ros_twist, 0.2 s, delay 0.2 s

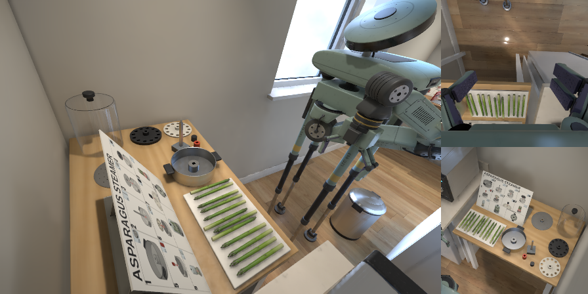R 461 212 1058, 0 0 -100, 0 100 0, 120. Base. Camera 1069 382 1423, -50 -64 -59, -84 53 12

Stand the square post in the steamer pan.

twist: {linear: {x: 0.000, y: 0.000, z: 0.000}, angular: {x: 0.00, y: 0.00, z: 0.00}}
gripper: {position: 0.120}
cmd_vel: {linear: {x: 0.191, y: -0.150}, angular: {z: -0.13}}
